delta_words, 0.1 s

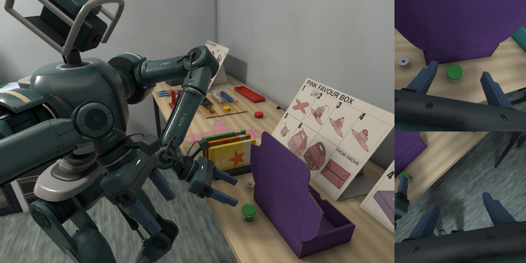R -83 362 385, 49 87 -11, -22 0 -98, 76. L 78 484 577, 87 48 -11, -12 1 -99, 76. Base. Camera 588, -2 46 89, 100 4 0

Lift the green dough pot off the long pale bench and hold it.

R right 0 tipaway 0 L away 1 tipaway 0 B500500500
